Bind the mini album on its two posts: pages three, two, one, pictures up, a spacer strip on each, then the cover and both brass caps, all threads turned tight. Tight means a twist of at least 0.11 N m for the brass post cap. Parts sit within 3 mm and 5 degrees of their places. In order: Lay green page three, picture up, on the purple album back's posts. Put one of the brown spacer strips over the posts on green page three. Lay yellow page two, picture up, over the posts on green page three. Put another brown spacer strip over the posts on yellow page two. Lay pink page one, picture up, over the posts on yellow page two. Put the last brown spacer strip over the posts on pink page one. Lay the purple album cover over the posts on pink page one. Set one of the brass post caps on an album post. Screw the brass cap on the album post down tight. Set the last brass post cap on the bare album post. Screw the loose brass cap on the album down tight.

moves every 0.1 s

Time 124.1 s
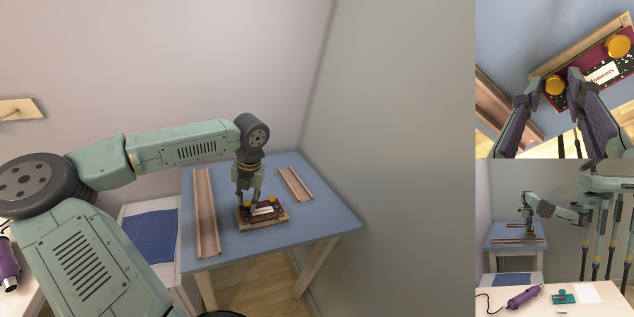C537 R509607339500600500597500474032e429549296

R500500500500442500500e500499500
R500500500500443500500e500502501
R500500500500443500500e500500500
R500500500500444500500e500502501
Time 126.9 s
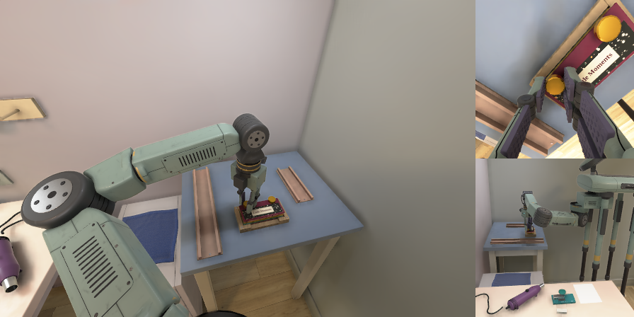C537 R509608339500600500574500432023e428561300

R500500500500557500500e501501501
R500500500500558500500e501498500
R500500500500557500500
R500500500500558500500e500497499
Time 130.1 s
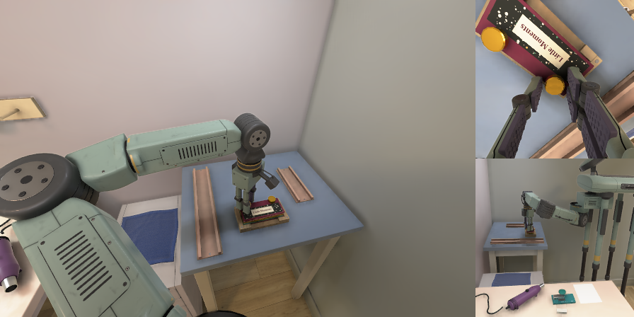C537 R509607339500600500449500414032e429549296

R500499500500442500500e499499499
R500500500500443499500e498506501
R500500500500444500500e499501500
R500500500500442500500e500502501
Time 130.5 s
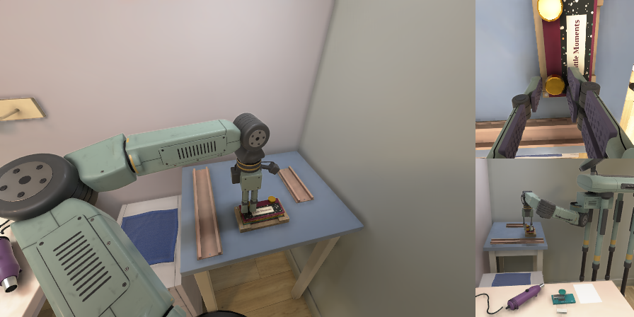C537 R509608339500600500527500404032e429549296

R500500500500442500500e501499500
R500500500500442500500e499502500
R500500500500443500500e501499500
R500500500500443500500e500502501
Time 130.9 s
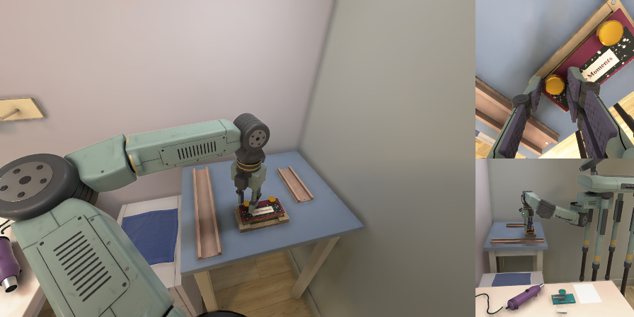C537 R509608339500600500589500455032e429549296

R500500500500443500500e500500500
R500500500500443500500e500502501
R500500500500442500500e501499500
R500500500500442500500e501496499
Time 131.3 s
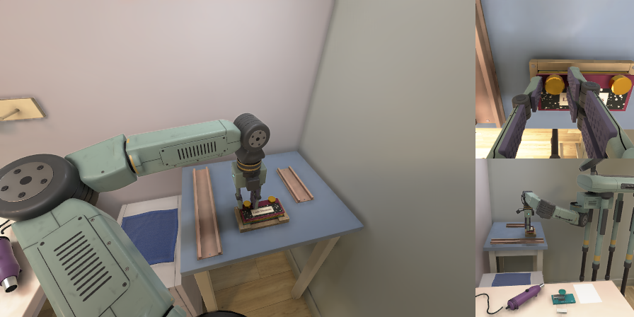C537 R509608339500600500594500534032e429550296

R500500500500443500500e500499500
R500500500500443500500e500498499
R500500500500442500500e500502501
R500500500500442500500
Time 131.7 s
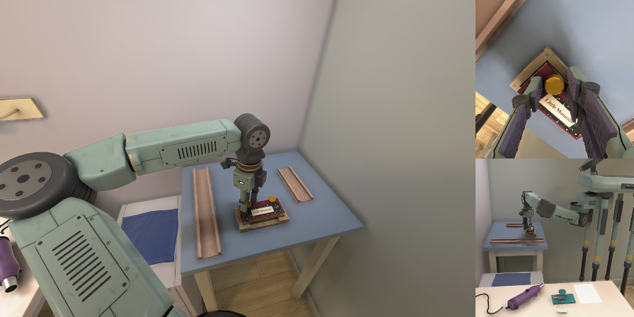C537 R509608339500600500540500591032e429549296

R500500500500446500500e503486495
R500500500500465500500
hold
R500500500
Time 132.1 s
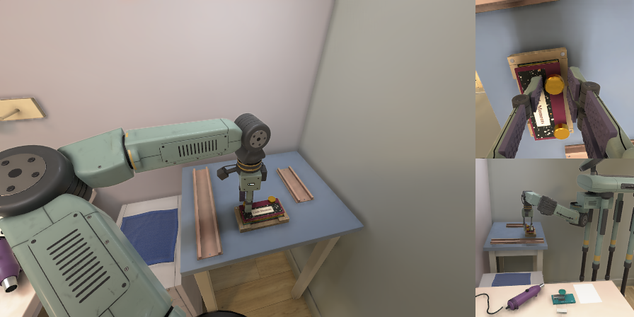C537 R509608339500600500490500600032e430545295

hold
R500500500500501500482
R500501500500504500500
R500501500500510500500
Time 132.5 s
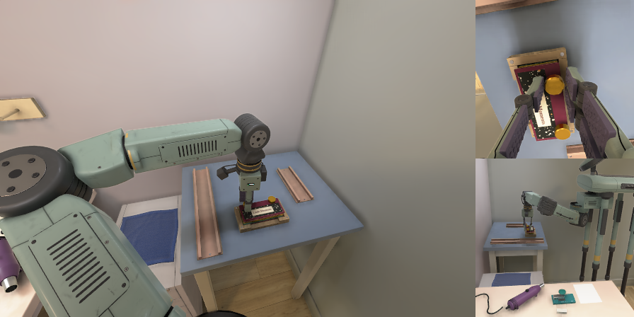C537 R509608339500600500494500600024e430545295

R500500500500528500500
R500500500500546500500
R500500500500555500500e496525509
R500500500500556500500
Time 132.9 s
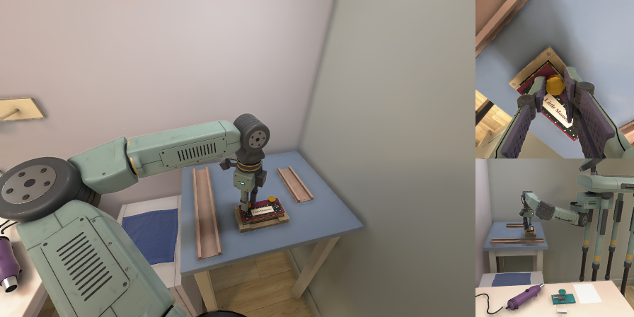C537 R509608339500600500546500589023e429552297

R500500500500557500500
R500500500500558500500
R500500500500557500500
R500500500500558501500e501507504
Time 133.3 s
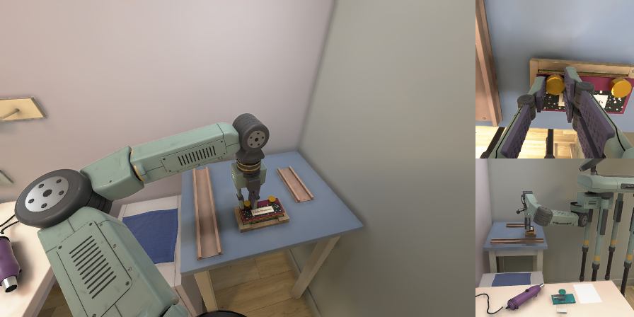C537 R509608339501600500598499519023e428560300

R500500500500558501500e501504503
R500500500500558500500e501503502
R500500501500558500500e500500500
R500500500500557500500
